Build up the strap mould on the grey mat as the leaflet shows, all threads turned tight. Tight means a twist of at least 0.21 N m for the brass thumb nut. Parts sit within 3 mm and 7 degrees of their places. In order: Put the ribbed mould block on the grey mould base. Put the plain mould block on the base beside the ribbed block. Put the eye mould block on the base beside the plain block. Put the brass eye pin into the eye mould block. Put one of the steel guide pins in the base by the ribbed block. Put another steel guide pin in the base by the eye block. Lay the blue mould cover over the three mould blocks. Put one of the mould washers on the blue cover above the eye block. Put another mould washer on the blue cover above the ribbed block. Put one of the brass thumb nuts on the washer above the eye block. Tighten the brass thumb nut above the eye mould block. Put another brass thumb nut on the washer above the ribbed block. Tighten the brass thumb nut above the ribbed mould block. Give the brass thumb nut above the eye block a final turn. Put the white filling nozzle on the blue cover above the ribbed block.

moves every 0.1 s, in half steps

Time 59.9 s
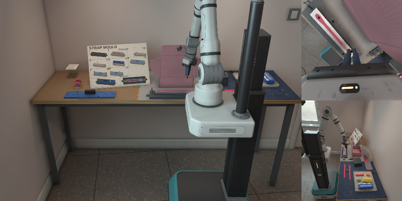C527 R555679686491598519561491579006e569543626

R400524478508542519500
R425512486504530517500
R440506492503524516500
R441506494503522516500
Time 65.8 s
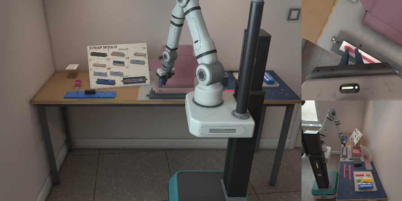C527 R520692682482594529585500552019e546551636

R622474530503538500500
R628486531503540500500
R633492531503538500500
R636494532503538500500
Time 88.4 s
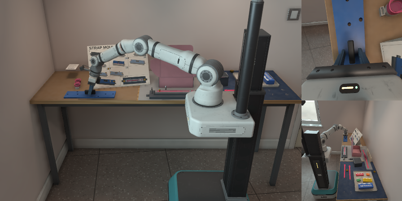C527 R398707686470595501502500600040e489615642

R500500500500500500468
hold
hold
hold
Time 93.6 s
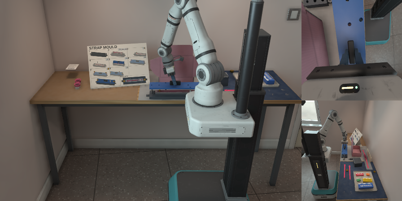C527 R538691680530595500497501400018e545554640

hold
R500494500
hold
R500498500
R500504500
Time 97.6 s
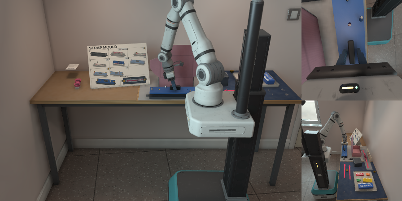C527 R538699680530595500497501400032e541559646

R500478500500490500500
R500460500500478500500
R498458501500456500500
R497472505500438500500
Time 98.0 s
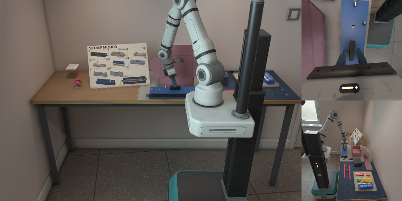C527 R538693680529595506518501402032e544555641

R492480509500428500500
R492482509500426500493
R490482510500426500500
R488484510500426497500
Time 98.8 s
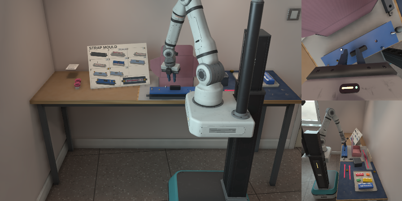C527 R533687684511595529594500465025e549549632

R478492510500434500500
R479490512500446500500
R485494510500468500500
R493496503500488500500
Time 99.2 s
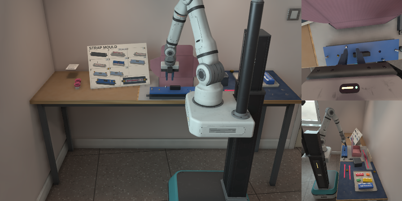C527 R529686686501595531600500496025e551548630

R500500500500498500500
hold
hold
hold
B498500500
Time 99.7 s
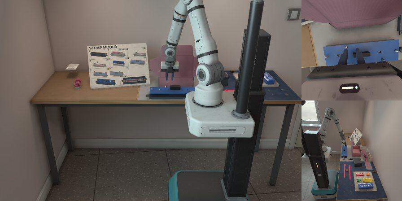C527 R529686686501595531600500496025e551548631

B492500500
B482500499
B472500499
B463500498
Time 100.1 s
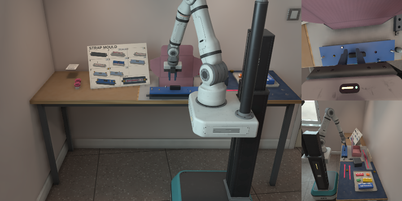C527 R535686686501595531600500496025e557548630

B456500497
B450500496
B446501495
B443501494
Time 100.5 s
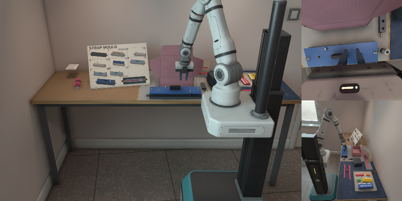C527 R552686685501595531600500496025e576548630

B443501494
B444501495
B447501495
B453501496
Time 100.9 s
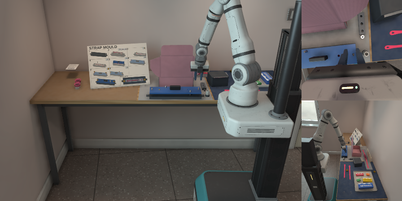C527 R578686685501595531600500495025e599548629

B460501497
B468501499
B477501500
R497500500 B488501501
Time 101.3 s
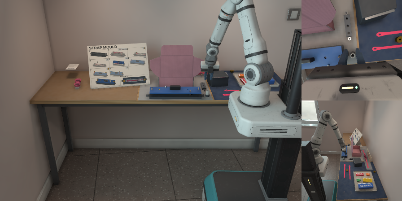C527 R593686685502595531600500494025e613548629

hold
hold
hold
hold
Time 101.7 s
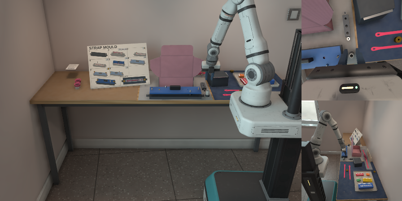C527 R593686685502595531600500494025e614548629

hold
R498504501 B500500500
R494520515500498500500
R487542528500496500500
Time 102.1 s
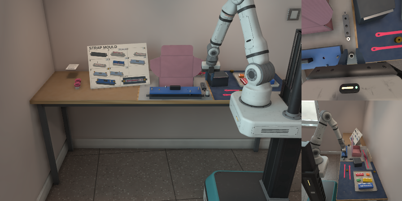C527 R593686685502595531600500494025e613549630

R485558538500496500500
R486560537500496500500
R491550528
R494538518
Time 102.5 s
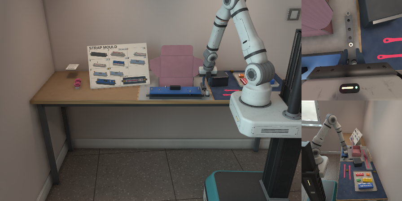C527 R591697692501595531600500497025e607557642

R498522510
R501510504
R501502502
hold
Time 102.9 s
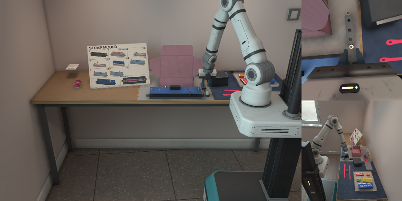C527 R590702694501595531600500497025e606559645

hold
hold
hold
R498520507
R496538511
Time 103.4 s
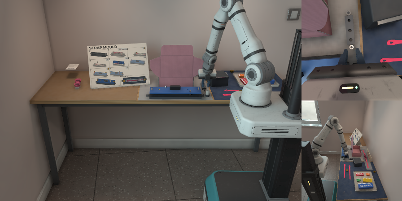C527 R590704694501595531600500497025e605560646

R497542513
R499528508
R501518504
R499514506
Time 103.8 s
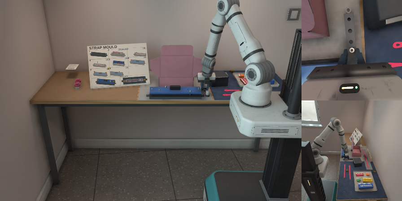C527 R590710696501595531600500497025e603565652

hold
R501502502
hold
R500500500502498499475
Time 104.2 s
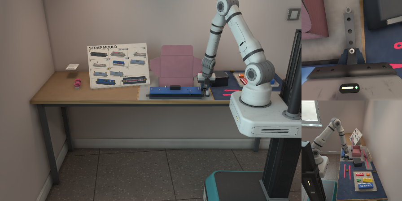C527 R590710696501595531600500497025e603566652

hold
R500500500500500500500
hold
hold
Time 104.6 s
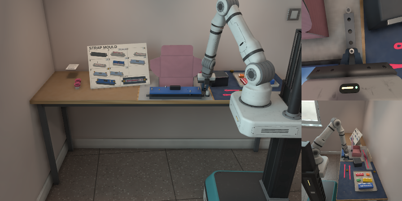C527 R590710696501595531600500497015e603566652

hold
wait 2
R499472498
R497442500
R479426496500492500500
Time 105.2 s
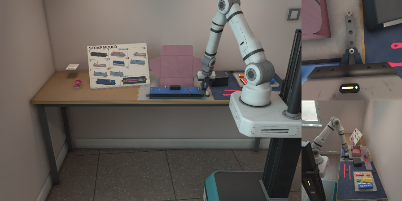C527 R590707697501595531600500497015e605563649

R450432492500480500500
R420442487500468500500
R395456482500462500500
R377472478498458501500
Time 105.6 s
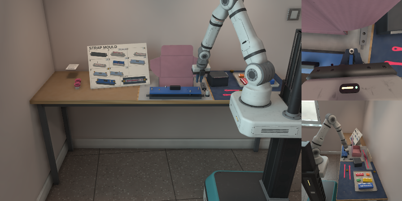C527 R576693694495595532599500515015e603556639

R366482477497456500500
R365484476500454500500
R365484476500454500500
R366484474498454501500
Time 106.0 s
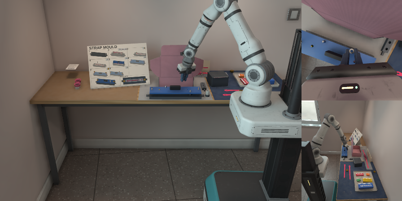C527 R549689690487595529590499544015e594558634

R365484473498456501500
R365484473500456503500
R367484471500456500500
R371484473500456500500
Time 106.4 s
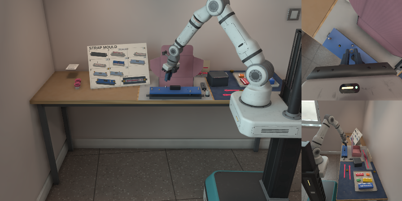C527 R522686685479595523572499569015e584563632

R382488475500460500500
R401498479500468503500
R436516487498482501500
R468528495
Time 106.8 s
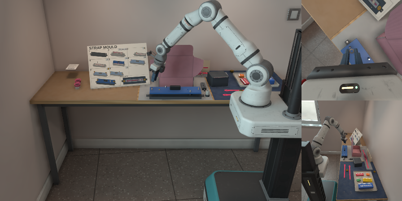C527 R502686681475595517555499583015e575569631

R487524497
R496512498501500502500
hold
hold
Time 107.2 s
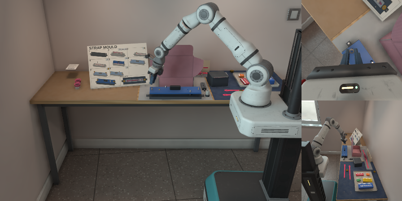C527 R500689681474595517555500584015e573572632

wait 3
R500500500
hold
hold
R500502500
R500514500
R500526500
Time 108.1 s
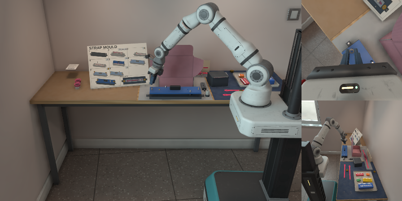C527 R500690681474595517555500583015e573572632

R500530500
R502526499501500502500
R502514499
hold
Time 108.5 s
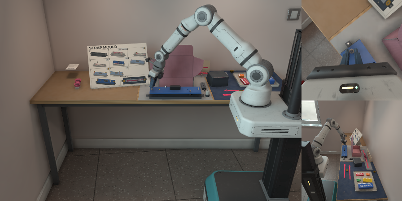C527 R500695680474595518555500583015e571574633

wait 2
R501502502
R501506502
R500508500
R500506500
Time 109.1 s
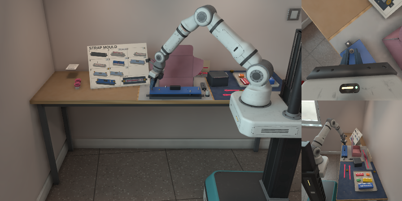C527 R500696681474595518555500584015e571575634

R500506500
R500506500
R500506500
R500506500
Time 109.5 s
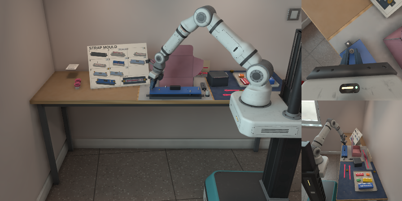C527 R500697681474595518555500583015e570576634

R500508500
R500512500
R500508500
R500508500
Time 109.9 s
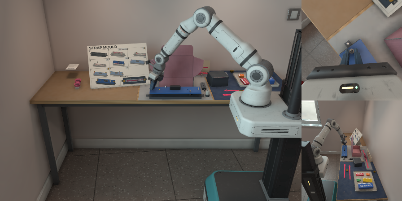C527 R500699680474595518555500583015e569577634

hold
hold
hold
R500500500500502500510
R500500500500502500508
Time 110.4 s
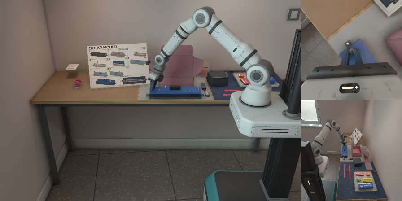C527 R500700680474595518555500583015e569577634

hold
hold
hold
hold
R506466501
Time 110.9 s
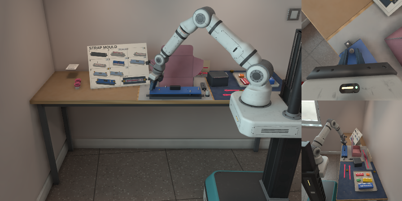C527 R500700680474595518556500583023e569577634

R517434502
R552420504
R595438506499500498503
R621458510
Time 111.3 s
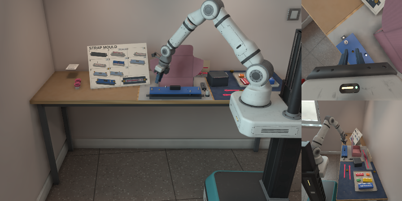C527 R513686681474595518556500583023e579566632

R631474510499496498500
R632484507500480497500
R630486505498462494500
R630484505497446493500
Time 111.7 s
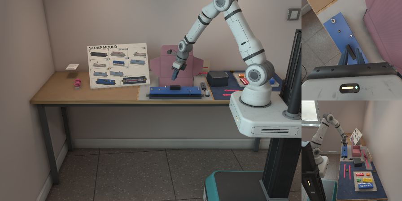C527 R536683682474595514545499589023e594556631

R633486506497436490500
R635486504498432488500
R636486506498432488500
R636484506500432490500
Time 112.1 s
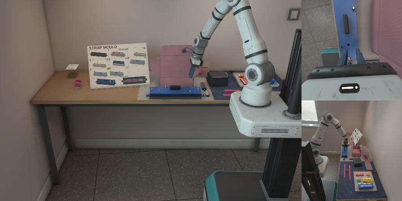C527 R566680683477597500497499600026e608551633

R637486508501432489500
R635484517503432487500
R629482535504432489500
R605480570504430489500
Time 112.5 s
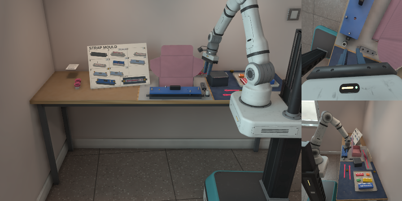C527 R589677686484599494457499590026e620548633

R578480599507430489500
R544480624508432491500
R518482634508432491500
R500494636509432492500
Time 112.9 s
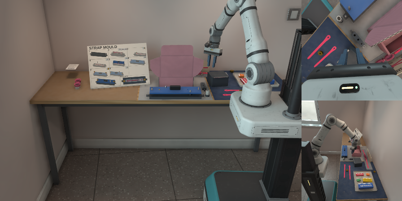C527 R600672711494600493417499556026e622554643

R486516629511432494500
R473554594512434496500
R460590553510436497500
R457608514509448498500
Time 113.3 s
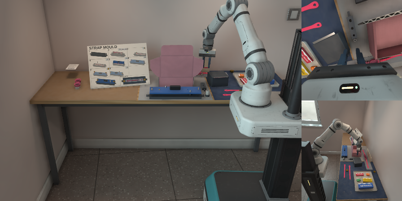C527 R595684727499600498401500515026e617566658

R463602499507464499500
R478582495506480501500
R487560497
R496536498
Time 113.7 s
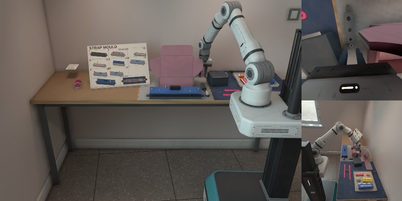C527 R591700727499600500400499502026e612574664

R499518498
hold
hold
hold
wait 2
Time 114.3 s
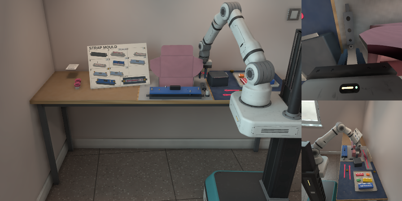C527 R591701727499600501400499502026e611575665

R501520502
R503538503
R504544502499502498500
R501532502
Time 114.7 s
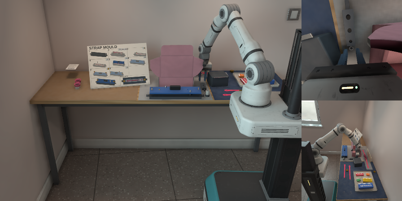C527 R591706727499600500400499503026e611579668

R500522500500500500500
R500516500
hold
R500502500
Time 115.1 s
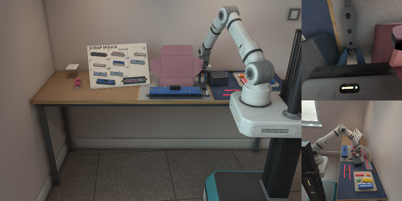C527 R591710727500600500400500503026e610581669

R500500500500500500474
hold
hold
hold
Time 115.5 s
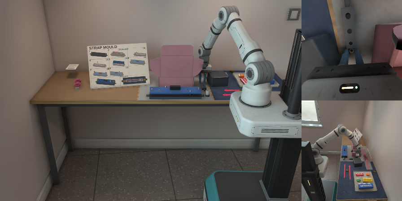C527 R591710727500600500400500503016e610581669

hold
hold
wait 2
R500466500500502500500
R500432500500508500500
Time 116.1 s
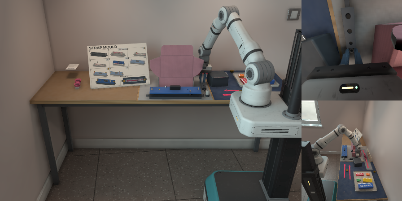C527 R591709727500600500400500503015e610580668

R500404500500530500500
R500400500500554500500
R500398500500568500500
R502398496499570498500
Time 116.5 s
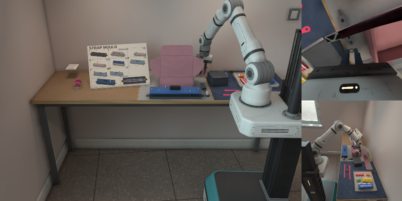C527 R591689727499600501406499534015e613569660

R506402485499568498500
R513408472499568498500
R526432446500570500500
R534462424498570501500
